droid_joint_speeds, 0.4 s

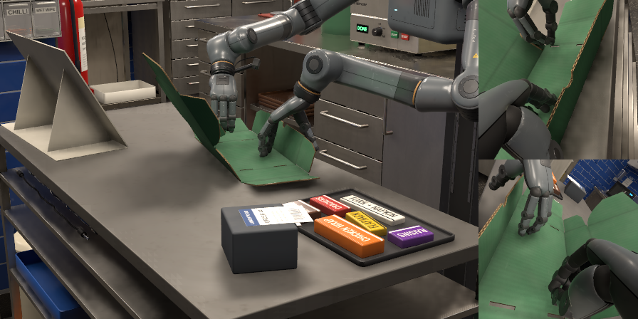R joints 34 47 -45 95 81 -52 -37, 575 -111 886, 3 9 -100, 33 94 10, 0, tips 17 48 118, 24 55 122, 6 55 121, -13 57 121. L joints 17 34 -48 116 22 -72 25, 471 57 867, -10 9 -99, -82 56 14, 96, tips 17 13 122, 29 -106 124, 6 -109 125, -18 -107 121. Torso joints 729. Base. Camera 1138 1726 1404, -29 -91 -30, -95 31 -1

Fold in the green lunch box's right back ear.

[0.08, -0.26, -0.16, -0.11, -0.52, 0.16, 0.59, 1.00, -0.010, -0.054, 0.030, 0.002, 0.031, 0.016, 0.000, 0.010, 0.007, 0.001, -0.008, 0.000, 0.00, 0.00, 0.00, 0.00, 0.00, 0.00, 0.00, 0.00, 0.000, 0.000, 0.000, 0.000, 0.000, 0.000, 0.000, 0.003, 0.000, 0.000, 0.000, 0.000, 0.000, 0.000, 0.000, 0.000]
